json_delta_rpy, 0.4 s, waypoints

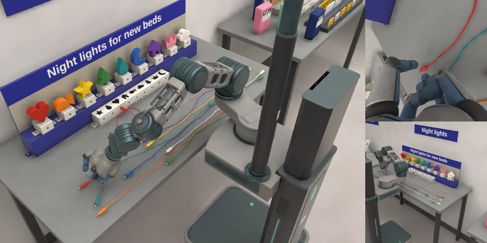R 392 522 47, 47 33 -82, -88 8 -47, 17, tips 0 -39 157, -16 0 127, 0 -3 144, 22 0 96. Base. Camera -391 924 1056, 49 -56 -67, -75 -66 0

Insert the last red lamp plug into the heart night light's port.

{"arm": {"position": {"x": 6.6, "y": 17.2, "z": -40.7}, "rotation": {"roll": 0.4, "pitch": 0.3, "yaw": 0.5}, "grip": 0.01, "thumb": {"thumb_x": 0.0, "thumb_y": -0.3, "thumb_z": -0.5}, "index": {"index_x": -0.9, "index_y": 0.0, "index_z": 0.1}, "middle": {"middle_x": 0.0, "middle_y": -9.9, "middle_z": -8.9}, "ring": {"ring_x": 1.1, "ring_y": 0.0, "ring_z": 2.4}}}
